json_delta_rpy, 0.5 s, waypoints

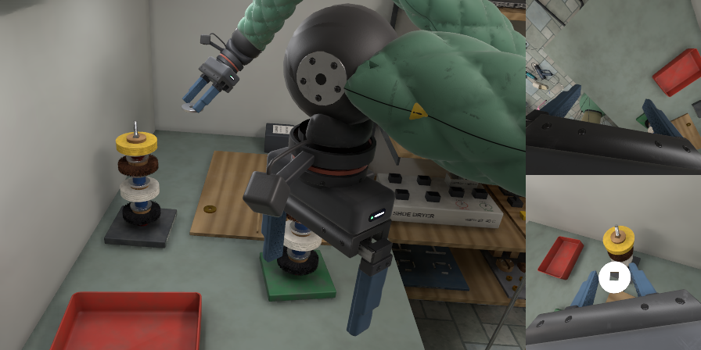R 524 -873 361, 72 -9 -69, -12 -99 1, 55. L 826 -125 475, 0 0 -100, 0 -100 0, 110. Base. Camera 1090 112 777, -56 -68 -48, -79 61 6

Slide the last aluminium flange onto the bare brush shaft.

{"right": {"position": {"x": 106.3, "y": -31.8, "z": 27.4}, "rotation": {"roll": 0.8, "pitch": 1.2, "yaw": -18.7}, "grip": 0.41}, "left": {"position": {"x": -0.1, "y": 0.3, "z": -0.2}, "rotation": {"roll": -0.1, "pitch": -0.1, "yaw": 0.0}}}
